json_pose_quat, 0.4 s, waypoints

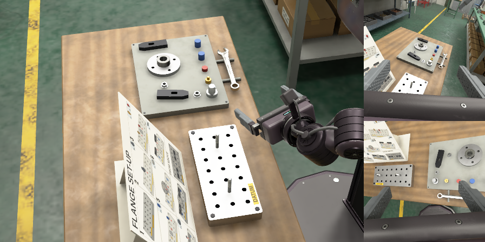R 364 -317 382, 54 29 -79, -1 -94 -35, 110. L 473 179 338, 11 -95 -28, -98 -15 13, 110. Base. Camera 900 998 1208, -20 -68 -71, -95 31 -4
{"right": {"position": [0.364, -0.317, 0.382], "rotation": [0.170, -0.945, 0.057, -0.275], "gripper": 0.110}, "left": {"position": [0.473, 0.179, 0.338], "rotation": [0.428, 0.632, -0.490, 0.421], "gripper": 0.110}, "base": [0.000, 0.000, 0.000]}

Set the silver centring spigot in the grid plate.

{"right": {"position": [0.363, -0.316, 0.383], "rotation": [0.169, -0.944, 0.058, -0.276]}, "left": {"position": [0.472, 0.180, 0.339]}, "base": [0.043, 0.088, 0.051]}
